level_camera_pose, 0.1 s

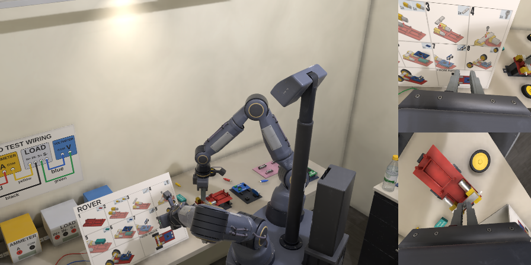R 4 1124 1487, 0 100 0, -7 0 -100, 8. L -152 1062 1262, -40 64 66, 85 -1 52, 23. Base. Camera 1232, -1 47 88, 100 1 0
R501781622500600500493500400008 L462766565460564566585499552023 B500500500

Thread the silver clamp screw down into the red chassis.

R501781622501600500447501415008
